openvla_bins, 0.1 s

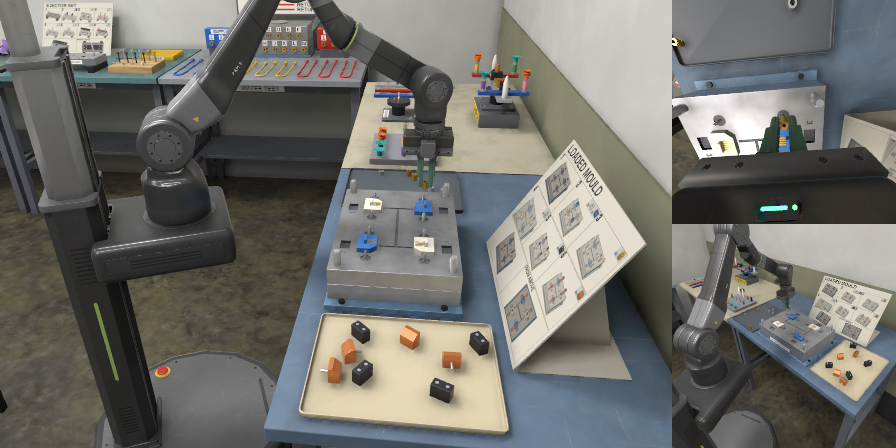R 210 -101 1306, 1 87 49, 99 5 -12, 12. Base. Camera 687, -2 -87 -49

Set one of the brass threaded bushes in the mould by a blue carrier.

127 130 128 128 128 128 0 128 128 128
